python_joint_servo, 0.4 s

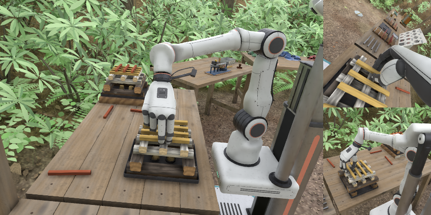R joints -15 -4 107 9 86 -110, 440 224 161, -1 -7 -100, -2 100 -7, 16, tips 21 48 176, 33 85 178, 9 85 178, -14 61 80, -31 60 72. Torso joints 339. Base. Camera 443 921 600, 2 -91 -42, -100 -5 6
arm.servo_j([-0.263, -0.077, 1.872, 0.154, 1.495, -1.914])
arm.gripper.move(0.016)
arm.move_thumb(0.021, 0.048, 0.176)
arm.move_index(0.033, 0.085, 0.178)
arm.move_middle(0.009, 0.085, 0.178)
arm.move_ring(-0.014, 0.061, 0.080)
arm.move_little(-0.031, 0.060, 0.072)
torso.move(0.339)
base.move(0.000, 0.000, 0.000)

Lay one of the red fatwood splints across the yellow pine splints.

arm.servo_j([-0.254, 0.029, 1.675, 0.100, 1.610, -1.930])
arm.gripper.move(0.023)
arm.move_thumb(0.021, 0.044, 0.176)
arm.move_index(0.034, 0.088, 0.178)
arm.move_middle(0.009, 0.089, 0.178)
arm.move_ring(-0.014, 0.059, 0.085)
arm.move_little(-0.031, 0.057, 0.077)
